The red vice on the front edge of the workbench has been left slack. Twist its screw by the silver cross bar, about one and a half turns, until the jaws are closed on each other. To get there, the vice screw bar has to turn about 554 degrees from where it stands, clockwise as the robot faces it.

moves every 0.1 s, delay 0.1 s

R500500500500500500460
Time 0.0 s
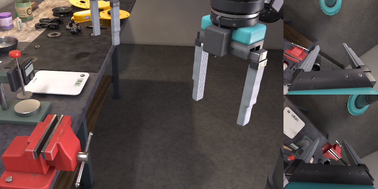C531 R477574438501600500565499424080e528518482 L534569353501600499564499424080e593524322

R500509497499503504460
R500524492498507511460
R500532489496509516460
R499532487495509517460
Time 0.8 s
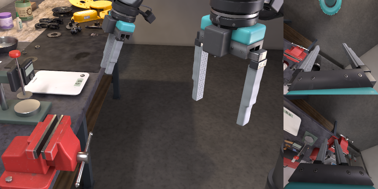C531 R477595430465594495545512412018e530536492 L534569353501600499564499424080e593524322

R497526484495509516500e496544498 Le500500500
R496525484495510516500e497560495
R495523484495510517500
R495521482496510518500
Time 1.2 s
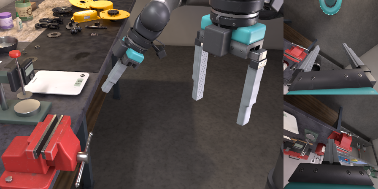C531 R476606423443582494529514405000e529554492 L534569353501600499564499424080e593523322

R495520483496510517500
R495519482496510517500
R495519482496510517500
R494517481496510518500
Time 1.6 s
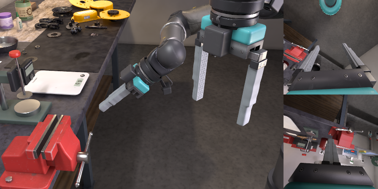C531 R475616415424565499511512401000e531578483 L534569353501600499564499424080e593524322

R494516481496509518500
R494515480496509517500
R496509485497506513500
R499503493
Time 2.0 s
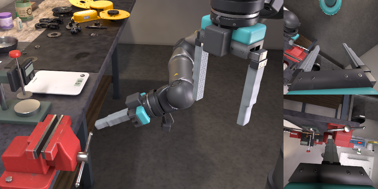C531 R472623406411545507495506400000e536595470 L534569353501600499564499424080e593524322

R499500499
R499500501500500500500
hold
R493503501
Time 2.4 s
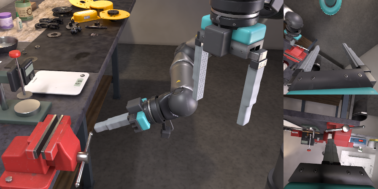C531 R472623406410542508494506400000e537598467 L534569353501600499564499424080e593524322

R483509503
R479512504
R482512504
R489514507500500499500
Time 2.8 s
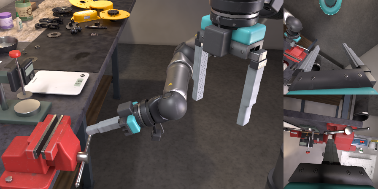C531 R465627407410542508494506400000e536597467 L534569353501600499564499424080e593524322

R496518510500501498500
R500525510501501497500
R501533507501501496500
R501540500500500495500e504507493
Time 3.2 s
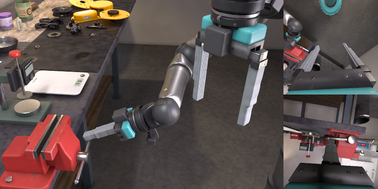C531 R463636410411544509493506400000e537598467 L534569353501600499564499424080e593524322

R501544489499499494500e503510484
R501540477499498495500e503512475
R501532467499497495500
R501519459498496496500
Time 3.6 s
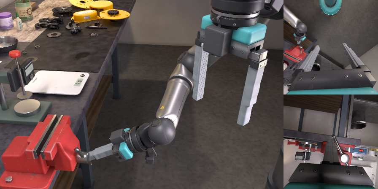C531 R462651404413549507495505400000e539602461 L534569353501600499564499424080e593524322

R502507455498495498500
R502494455498495500500
R503483455498494501500
R500471463498495503500
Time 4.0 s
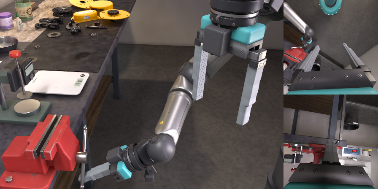C531 R462652388414551502499503400000e539605447 L534569353501600499564499424080e593524322

R500463471498496504500
R499458482498498505500
R499455492499499506500e490492502
R498454505500501506500
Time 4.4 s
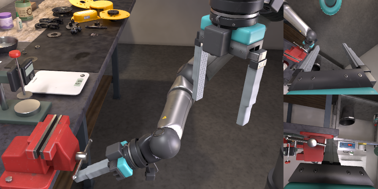C531 R462639379412547498503501400000e537604443 L534569353501600499564499424080e593524322

R498454517501502506500
R498463530501503505500
R499474540502504503500
R499488546503504502500
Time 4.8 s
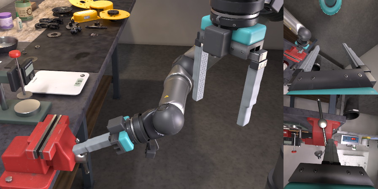C531 R462623387409541501500502400000e534600450 L534569352501600499564499424080e593524322

R499501549502505501500e502489537
R500516547502505499500
R500529540502504497500
R501540529502503496500
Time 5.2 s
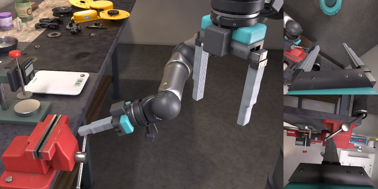C531 R462626405409542506495505400000e535597464 L534569353501600499564499424080e593523322

R500545517501503495500
R500547505501502495500
R501546488500500494500e504513480
R501540475500498494500
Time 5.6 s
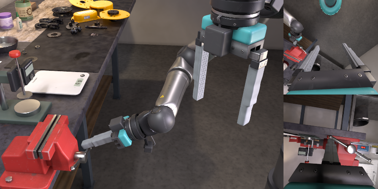C531 R461644409412547508494505400000e538599466 L534569353501600499564499424080e593523322

R501529465499497496500
R501517458498496497500
R502505455498495498500
R502493457498495500500
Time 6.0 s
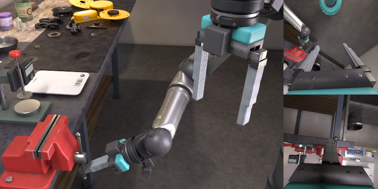C531 R460654396414551505497504400000e539604453 L534569353501600499564499424080e593524322

R503485460498495501500
R501479470498496502500
R500478478498497502500
R500480486499498502500e494495496
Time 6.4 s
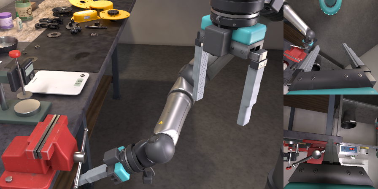C531 R461648383413550499502502400000e538605444 L534569353501600499564499424080e593524322

R500483490500498502500
R499486494500499502500
R499490496
R499493498499500501500
